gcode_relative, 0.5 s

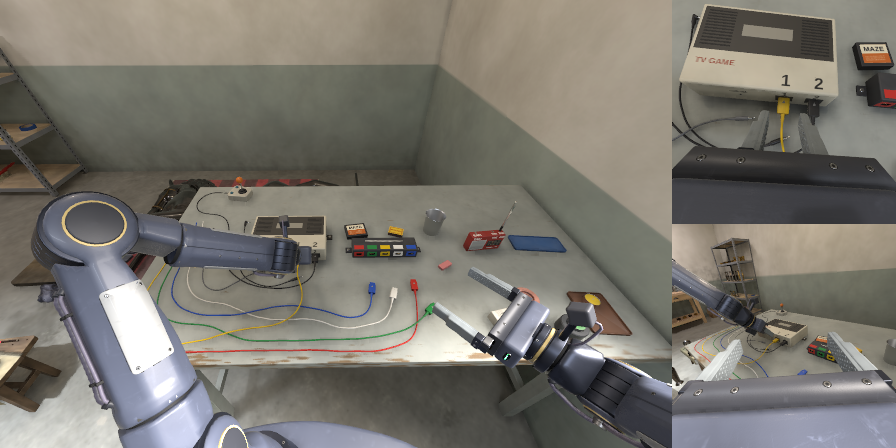R 364 -160 286, 64 77 -7, 77 -64 -1, 110. L 555 223 95, 64 12 -76, 19 -98 0, 37. Camera 54 14 701, 73 12 -67, 17 -99 0

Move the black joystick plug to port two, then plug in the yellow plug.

T2 G91 G1 X-14.8 Y-2.6 Z35.4 A0.0 B-0.1 C-0.1 S59.5
